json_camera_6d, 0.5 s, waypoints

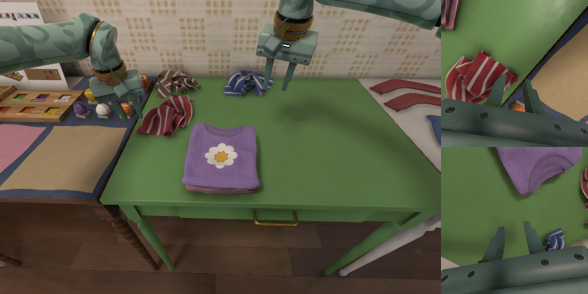R 135 -157 499, 0 56 83, -94 -28 19, 34. L -249 -89 578, 2 62 78, -94 27 -19, 31. Base. Head 0 46. Camera 1253, 0 -69 -72
{"right": {"position": [0.135, -0.157, 0.499], "rotation": [-0.343, 0.779, -0.526, -0.939, -0.282, 0.194], "gripper": 0.034}, "left": {"position": [-0.249, -0.089, 0.578], "rotation": [0.330, 0.735, -0.593, -0.944, 0.268, -0.193], "gripper": 0.031}, "base": [0.000, 0.000, 0.000], "head": [0.002, 0.802]}

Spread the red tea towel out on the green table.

{"right": {"position": [0.135, -0.157, 0.499], "rotation": [-0.343, 0.777, -0.527, -0.939, -0.283, 0.195], "gripper": 0.034}, "left": {"position": [-0.212, -0.076, 0.631], "rotation": [0.143, 0.865, -0.481, -0.990, 0.130, -0.060], "gripper": 0.029}, "base": [0.000, 0.000, 0.000], "head": [0.001, 0.802]}
